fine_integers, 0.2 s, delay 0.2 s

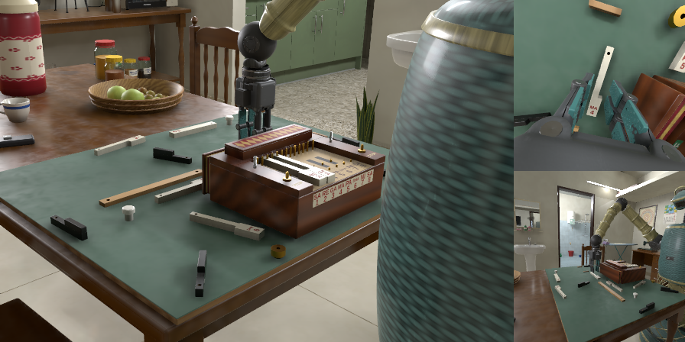R 743 -267 69, 1 0 -100, -100 4 -1, 30. Base. Camera -169 682 508, 64 -68 -36, -72 -70 3
74338,-26710,6922,-21694,22619,-113,3027,0,0,0

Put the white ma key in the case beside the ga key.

74521,-26725,4292,-21776,22704,-64,3044,9,1,-1
